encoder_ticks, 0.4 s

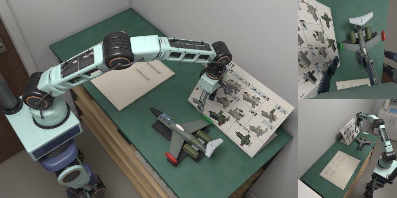R joints 41 50 17 59 -13 72 -125, 566 -349 229, 0 0 -100, -99 -15 0, 70. Torso joints 455. Base. Camera -74 -754 1203, 38 47 -80, 78 -62 0
2519,2622,2240,2719,1896,2869,624,70,455,0,0,2048

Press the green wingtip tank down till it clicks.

done
